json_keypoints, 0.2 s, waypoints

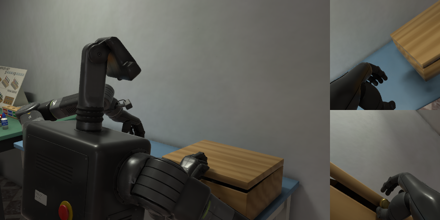R 441 -62 145, 92 0 -39, 39 0 92, 35, tips 15 22 124, 24 72 125, 6 72 125, -10 40 66, -22 39 59. L 424 226 176, 0 -10 -99, -100 0 0, 52, tips 15 -13 124, 21 -80 126, 4 -81 126, -13 -81 122, -27 -82 109. Base. Camera -436 -654 615, 74 62 -25, 64 -77 -1
{"right": {"points": [330.5, -61.8, 191.1, 430.6, -61.7, 119.4, 451.8, -61.6, 170.1], "thumb": [15.1, 22.0, 124.2], "index": [23.9, 71.6, 125.5], "middle": [6.3, 72.2, 125.4], "ring": [-10.1, 39.8, 66.1], "little": [-21.5, 39.3, 59.5]}, "left": {"points": [423.5, 238.1, 295.4, 387.6, 225.7, 175.9, 459.8, 225.6, 176.1], "thumb": [14.9, -13.3, 124.5], "index": [20.8, -80.3, 125.7], "middle": [4.0, -80.6, 125.6], "ring": [-12.7, -80.9, 121.7], "little": [-27.2, -82.4, 109.5]}, "base": [0.0, 0.0, 0.000]}

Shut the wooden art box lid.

{"right": {"points": [331.0, -62.1, 184.2, 430.5, -61.9, 112.0, 451.7, -61.8, 160.9], "thumb": [14.1, 24.0, 124.2], "index": [24.0, 72.5, 125.5], "middle": [6.8, 74.0, 125.4], "ring": [-9.7, 40.0, 66.3], "little": [-21.2, 39.4, 59.1]}, "left": {"points": [423.2, 238.2, 296.0, 387.2, 226.0, 176.6, 459.7, 225.8, 176.8], "thumb": [15.0, -13.0, 124.5], "index": [20.8, -80.5, 125.7], "middle": [4.0, -80.8, 125.6], "ring": [-12.6, -81.3, 121.7], "little": [-27.1, -82.4, 109.5]}, "base": [-0.1, -0.2, 0.000]}
